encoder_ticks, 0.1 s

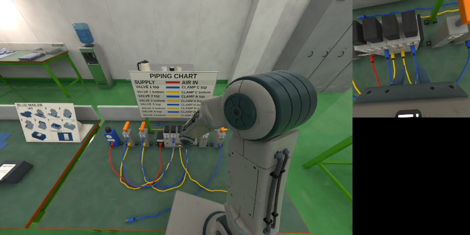R joints -32 18 7 135 -55 14 79, 416 231 150, 36 8 -93, 20 -98 -1, 32. Torso joints 598. Base. Camera 3 173 764, 70 20 -69, 27 -96 0
1689,2248,2126,3579,1419,2205,2946,32,598,0,0,2048

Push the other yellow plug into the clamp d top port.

1728,2184,2092,3653,1424,2186,2941,32,598,0,0,2048
